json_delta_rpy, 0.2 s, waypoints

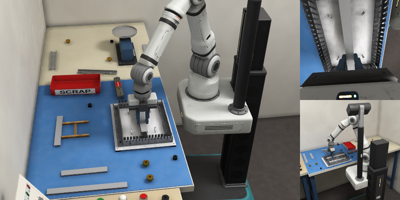R 360 301 911, 0 0 -100, -100 -8 0, 24. Base. Camera 422 1657 1959, -5 -82 -57, -100 6 0

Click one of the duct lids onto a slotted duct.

{"arm": {"position": {"x": 0.1, "y": 0.1, "z": -1.1}, "grip": 0.00}, "base": {"forward": -0.1, "left": 0.0, "turn_left": 0.0}}
